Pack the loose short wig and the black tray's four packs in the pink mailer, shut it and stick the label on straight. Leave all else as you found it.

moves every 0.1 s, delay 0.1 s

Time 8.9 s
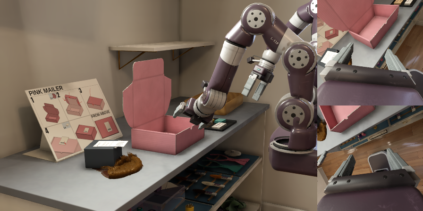C512 R595577663457590498560530574094e647486614 L525588608471549582590544506094e572498548

hold
L500499500 B502497500
B506490499
R500500501 B512480499
B517470498
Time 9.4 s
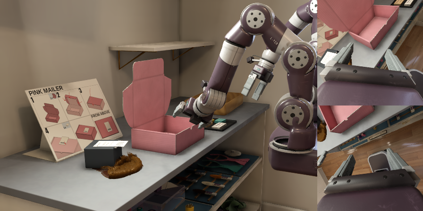C512 R594576667457590499560530574094e646486619 L525588612471549582590544506094e572498553

B522461498
B527454497
B531449497
B533445497
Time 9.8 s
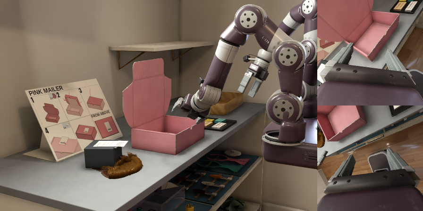C512 R594577690457590498561530574094e646486640 L524588636471549582590544505094e571498575

L500500500 B534442497
B534442496
B533443496
R501499499 B531446497
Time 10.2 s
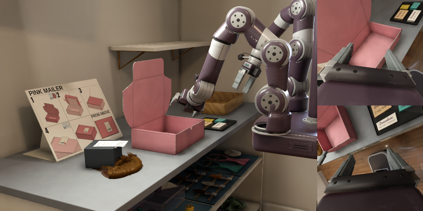C512 R594577719457590499561530573094e645486668 L523588666472549582590544504094e569498604

B528452497
B524460497
B519468498
B514477499
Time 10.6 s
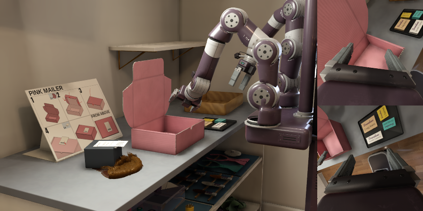C512 R594577740457590499562530572094e645486689 L523588688473550582590544503094e568498625

B508487499
hold
hold
hold
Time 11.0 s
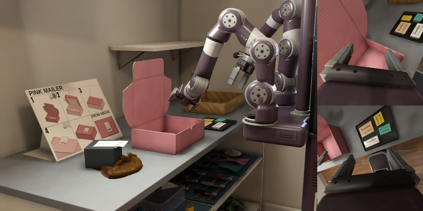C512 R594577743457590499562530572094e645486692 L523588691473549583590544503094e568498629

hold
hold
R502501502502497498500 L501500499498502502500
R505503504505492496500 L502500495496505504500
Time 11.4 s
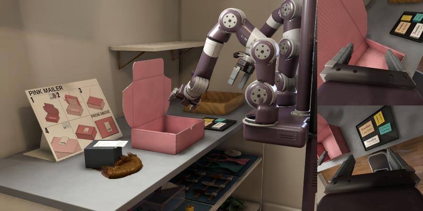C512 R594577744458591499561529574094e645486693 L523588691474550582589545501094e568498629

R509506508509485493500 L503501490493509508500
R512508513513478490500 L504502487490513511500
R514509518517471487500 L504504484487517515500
R516510521519467484500 L504505480484520517500
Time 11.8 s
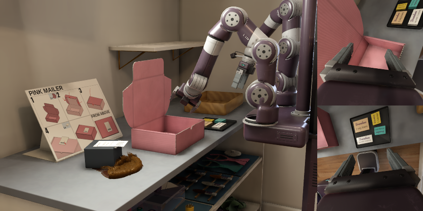C512 R599581749470595505537507593094e643486696 L524589685479557579579557479094e570497627

R515509523519465483500 L503506477482521518500
R514507524518463483500 L502506475482522518500
R512505525517463484500 L500506474482522518500
R510504525517463484500 L498507473481522518500
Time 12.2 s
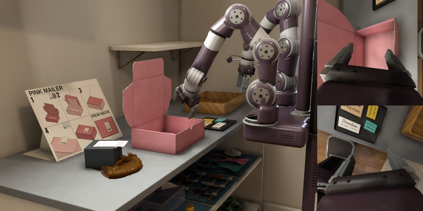C512 R605584759488597519483479596094e640486701 L525592675485572568549565442094e573494624

R507503525516463484500 L496507472480522518500
R505502525515462483500 L495507470480523517500
R503501525514462483500 L493506469480523517500
R501500524513462483500 L491505468480523517500
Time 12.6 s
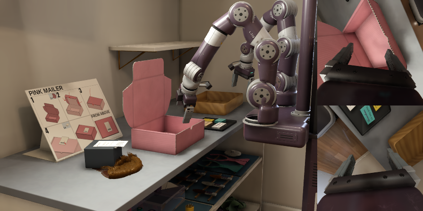C512 R607585770496594535429472565094e638486705 L523595663485585551509553416094e575493622

R499500522513462483500 L490504468480523517500
R496500521512461484500 L490503468480524516500
R491500520511461486500 L489502469480524515500
R487500518511460487500 L487501469479524515500
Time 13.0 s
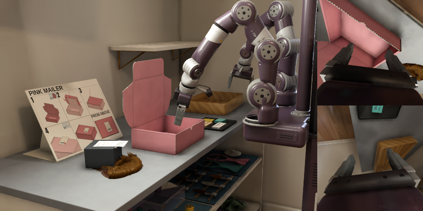C512 R605586779493588547402486511094e635487709 L518596650478592533468525409094e577491621

R484500516511459488500 L486500469479524514500
R482499514512460489500 L486499470480524513500
R480498513513460490500 L486499471480524513500
R480497512515460490500 L486498472480524513500
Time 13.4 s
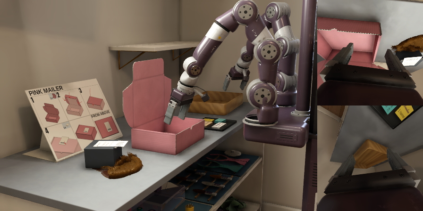C512 R597586786477582552412506453094e633489713 L512596637468593515435490424094e578491620

R481496513517461490500 L486497474480525511500
R481496512518462490500 L486496474480525510500
R481495511520463490500 L486496475481525510500
R481495511522464490500 L486496478481525510500
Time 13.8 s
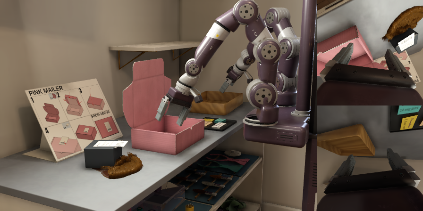C512 R588586791459573554453534418094e634496714 L506594627457590504417462459094e577491619

R482495509523464489500e498509509 L485495480482525510500
R482495507524464489500e496504515 L484493483482525510500e502503499
R481497505524465490500 L483492485483525511500
R482498502523466491500e495500522 L482491487483526512500
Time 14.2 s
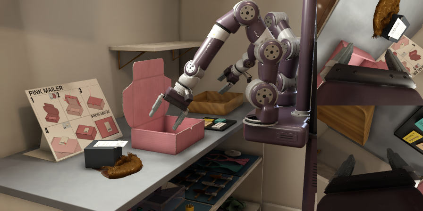C512 R580585794442564551506565424094e633499719 L499593620444583500417444503094e578493618

R486498499519471493500e495497522 L486492490486521510500
R490499499516476495500e497500517 L490494493488516508500e502505498
R490499498514479496500 L491495494489514507500
R489499496516477496500 L489495490486517509500e492499497
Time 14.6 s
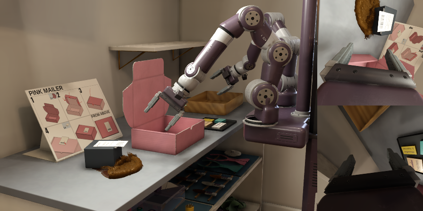C512 R575584794430559541537579451094e631499726 L494590617435576502429438534094e580496617

R487500494520471495500 L489497489484521509500e490499496
R486500492524466496500e499506510 L490497491483523508500e485496494
R487501490525465497500e499512516 L491499494483523507500
R489502488525465498500 L492500495483524507500
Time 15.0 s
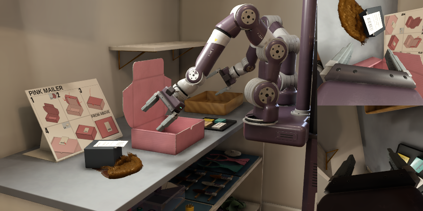C512 R569585791419553523555584501094e631503732 L489589614428569507453444568094e575495615

R491502487525465499500 L494500496484524507500
R494502485525465501500 L496501497485524507500
R496503484524465502500 L497503499485524507500
R498504483524464503500 L498504500486524506500
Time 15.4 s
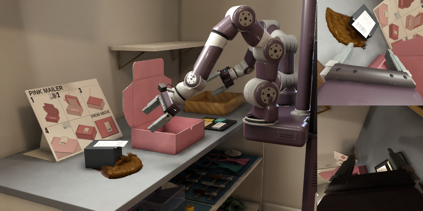C512 R566586785413550498540572557094e630509739 L487590613426564519488460591094e571497611

R501504483524464505500 L499505500487525506500
R504505483523464506500 L501507501487525506500
R507507483522464507500 L502507502488525506500
R510508484520463508500 L504508502489526506500
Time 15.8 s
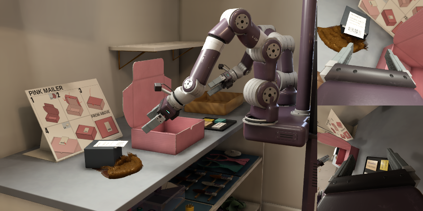C512 R567589778419549468494547588094e628515746 L487593613430563533526479594094e566500607

R513508484519462509500 L506509502489527506500
R516508485518462510500 L507509502490525505500
R519509487517462511500 L508509501492523505500
R521509489515464511500 L507507501494518504500
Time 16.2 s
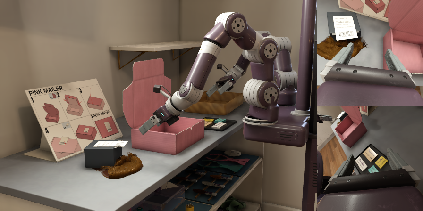C512 R574593772438551441441519578094e625522753 L490597614440564548560496580094e561503602

R520508492512467510500 L505505500496512502500
R517507494508474508500 L503502500498507501500
R512504496505483505500
R507502498503491502500
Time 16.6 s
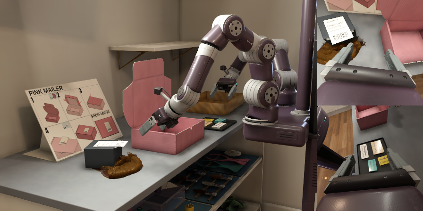C512 R581596769457554427414501551094e623526757 L491599615445564553570500572094e559505600

R503500499501496501500
hold
hold
hold
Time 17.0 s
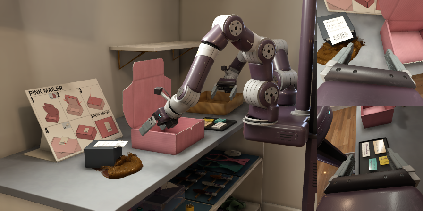C512 R581596769460554426412500548094e622527757 L491599615445564553569500572094e559505600

R501499499
hold
L502499499
hold
L501499499
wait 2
R499503494501500499461
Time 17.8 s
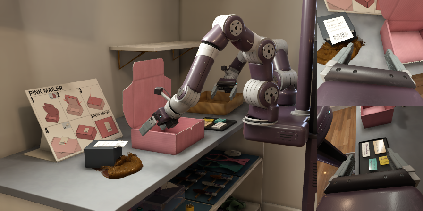C512 R582596769460554426412500548094e622527757 L491599614445564553569500572094e559505600

R498509487502500499500
R496517476503500499500
R494523468504500498500
R492526463505500497500
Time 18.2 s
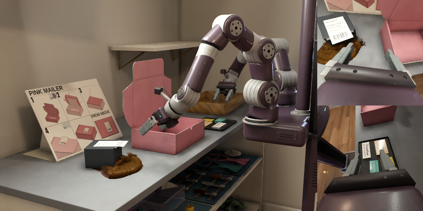C512 R579604760461558428412500548055e621525753 L491599614445564553569500572094e559505600

R492528462506500497500
R492528462506501497500
R493527464505501497500
R495525472504500498500
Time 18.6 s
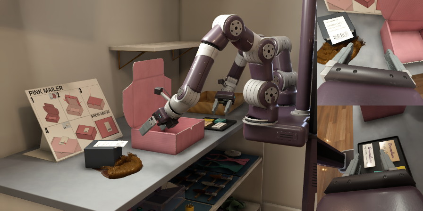C512 R575616744463565433413500549055e617524745 L491599614445564553569500572094e559505600

R497523482503500499500
R499520492
R500516497
R501511500
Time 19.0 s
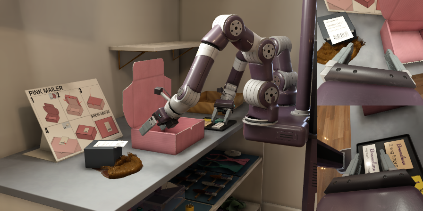C512 R574625739464567435412500548055e614528745 L491599614445564553569500572094e559505600

R501507500
R501503500
hold
R501502500500500500474
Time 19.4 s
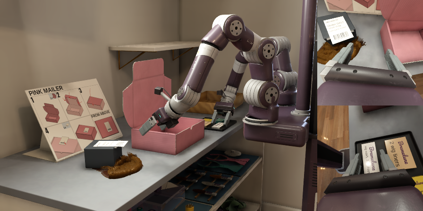C512 R574626739464566435413500549055e614529746 L491599614445564553569500572094e559505600

hold
hold
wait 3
R500497499
R499491498
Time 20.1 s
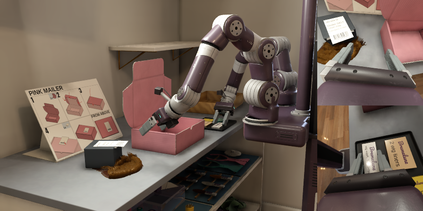C512 R574626739464566435413500549041e614529745 L491599614445564553569500572094e559505600

R493480492501501500500
R485471484501502499500
R475466473501504499500
R467466465500505500500
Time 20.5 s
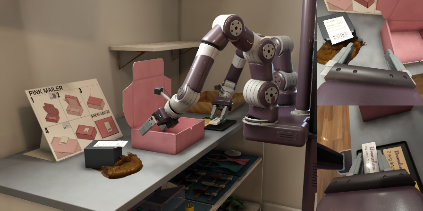C512 R568616733463569437414500552041e613520737 L491599614445564553569500572094e559505600

R463466462500506500500
R461468461500506500500
R459474462501505500500
R455480463501505500500
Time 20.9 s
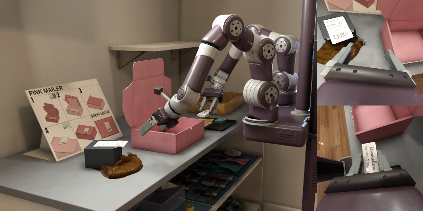C512 R550604716459570442419500558040e611511723 L491599614445564553569500572094e559505600

R451488464501504500500
R448495465501503499500
R447498466501503499500
R447500466501503500500
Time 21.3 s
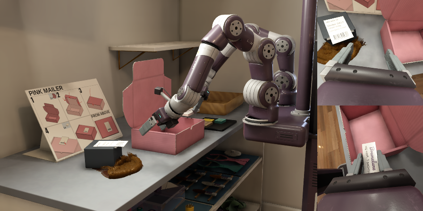C512 R529601702458573445421501562040e601512715 L491599614445564553569500572094e559505600

R452506466501503501500
R459514468500503501500
R468524472500502501500
R476533476
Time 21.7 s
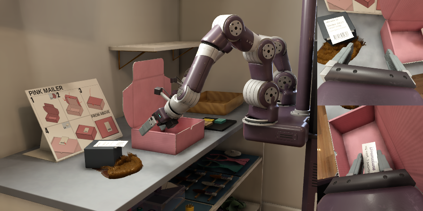C512 R510607688457573447423501564040e588520709 L491599614445564553569500572094e559505600

R482536479500501501500
R486535482
R491529488
R495522493
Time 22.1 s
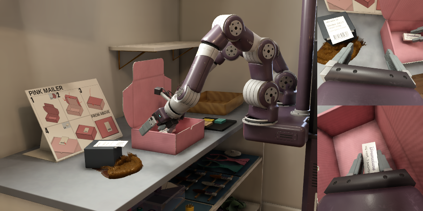C512 R504622680457573448423501564040e580532706 L491599614445564553569500572094e559505600

R498514496
R500509498500500500510
hold
R501502500500500500500
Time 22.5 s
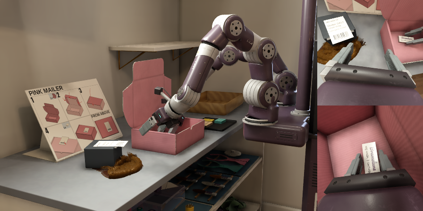C512 R503627679457573448423501564050e578536705 L491599614445564553569500572094e559505600

hold
R501499501
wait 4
R502498500
hold
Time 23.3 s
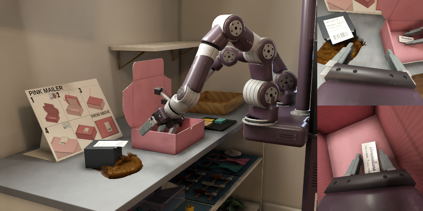C512 R503627679456573448423500564050e578536705 L491599614445564553569500572094e559505600

hold
R501499501
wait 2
R502492501
R503484503
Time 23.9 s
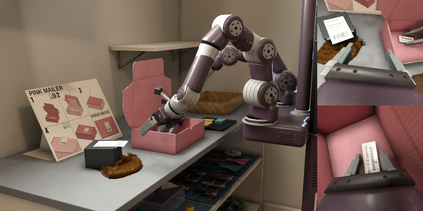C512 R503626679456573448423500564050e579535705 L491599614445564553569500572094e559505600

R509472510
R516462519
R525456529
R530457538500499500534
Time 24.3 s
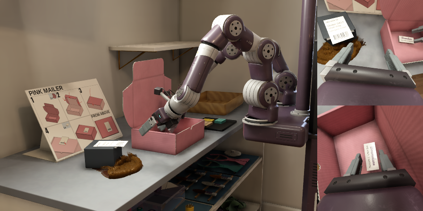C512 R507613685456573448424500565050e587523709 L491599614445564553569500572094e559505600

R534466545499498500500
R536478550499497500500
R537489555499495500500
R539497557498494500500
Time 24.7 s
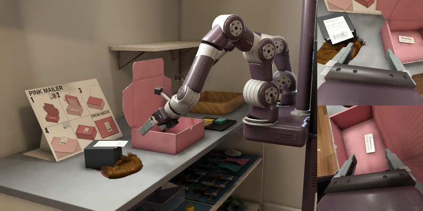C512 R522601704456572446422499563084e598514718 L491599614445564553569500572094e559505600

R541503557498494501500
R543506556498494501500
R544508554498494501500
R545509554498494501500
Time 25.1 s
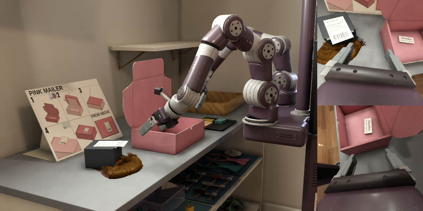C512 R539602728460569440417500556084e604516732 L491599614445564553569500572094e559505600

R544509552498495500500
R541508548499495500500
R531506536499496500500
R520504523
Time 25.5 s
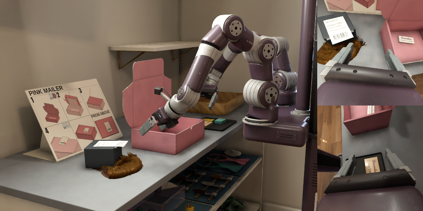C512 R557605749463567436413500550084e609522745 L491599614445564553569500572094e559505600

R510502511500499500500
hold
hold
hold
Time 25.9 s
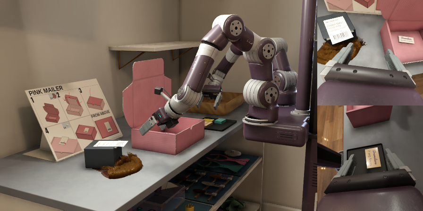C512 R560606753464567435413500549084e610523747 L491599614445564553569500572094e559505600

hold
R500505497500500500488
R498512494
R495522491500499500500
R494529489
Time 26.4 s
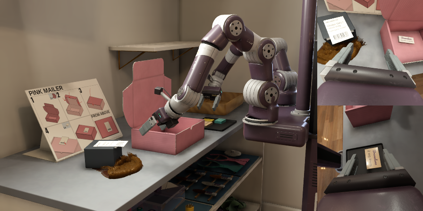C512 R559610752464567435413500549072e608526748 L491599614445564553569500572094e559505600

R495529490
R497525493
R500520496
R501515499
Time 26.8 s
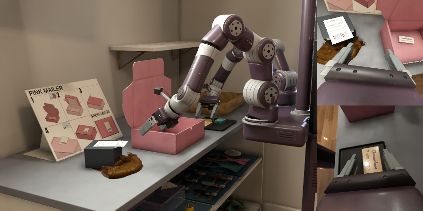C512 R557622748465567434412501548072e605533749 L491599614445564553569500572094e559505600

R501510501
R501507500
hold
hold
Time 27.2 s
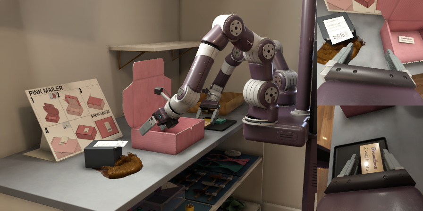C512 R557626748465567434412500548072e604535750 L491599614445564553569500572094e559505600

hold
R501499500500500500474
hold
hold
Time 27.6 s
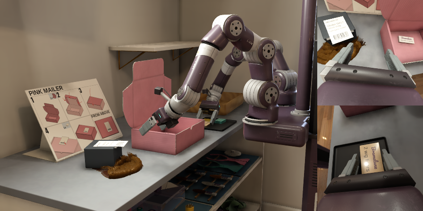C512 R557626748465567435412500548058e604535750 L491599614445564553569500572094e559505600

hold
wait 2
R500494499
R499487497
R495477489501499500500
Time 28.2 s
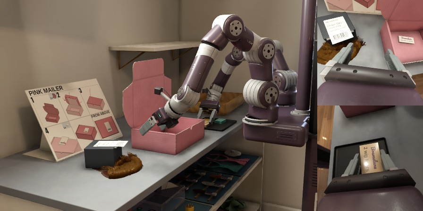C512 R557624748464567435412500548057e604533749 L491599614445564553569500572094e559505600

R489470478501497500500
R482465464501496500500e496475472
R477464454500495499500e494476466
R475466449500495499500
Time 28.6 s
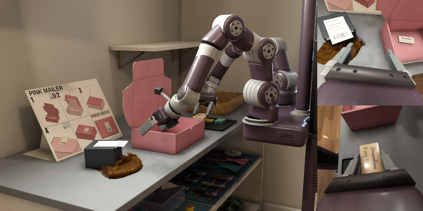C512 R549610734468569435410500544057e603522737 L491599614445564553569500572094e559505600

R474469448501495500500
R474477445501496500500
R472486443501496499500
R471493442501497499500
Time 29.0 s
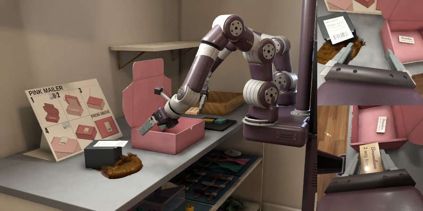C512 R537601711474571435407500538057e599516723 L491599614445564553569500572094e559505600

R472498441502498500500
R474504443502498500500
R477511447501498500500
R481522456
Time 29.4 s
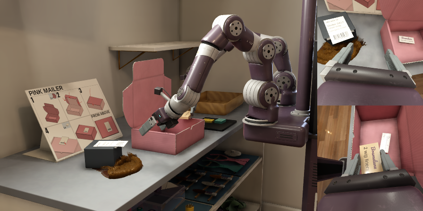C512 R525603687477573436406501534057e591518712 L491599614445564553569500572094e559505600

R486532463
R490538470
R493538476
R495532483
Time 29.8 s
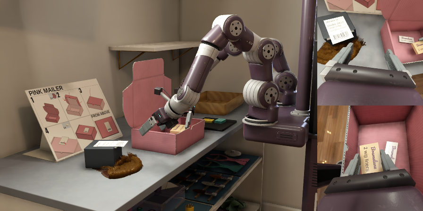C512 R520618674477573435406501534057e583528706 L491599614445564553569500572094e560505600

R497525490
R499517495
R500510498501500500512
hold
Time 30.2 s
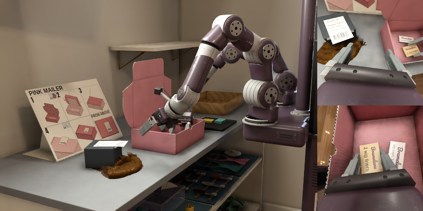C512 R519626670477573436406500534068e580533704 L491599614445564553569500572094e560505600

hold
hold
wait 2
R501493501
R502485503
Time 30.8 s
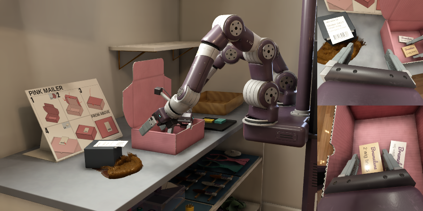C512 R519625670477573436406500534069e580533704 L491599614445564553569500572094e560505600

R505473512
R509463522
R513457534499500500500
R517457544499500500511
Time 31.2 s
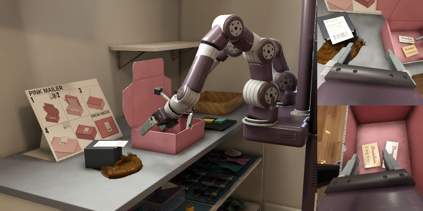C512 R522611679476573436406500534069e587523709 L491599614445564553569500572094e559505600

R522465552499502500500
R527476555499503500500
R531488557499503500500
R534497559498504500500
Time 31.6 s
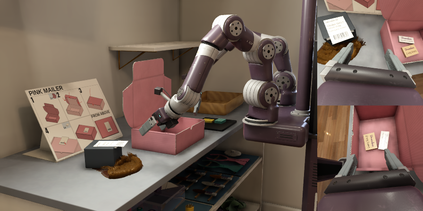C512 R532600702473572436408499538080e597515718 L491599614445564553569500572094e559505600

R537501559498505500500
R540503557499504500500
R543505555499503500500
R543505554499503500500
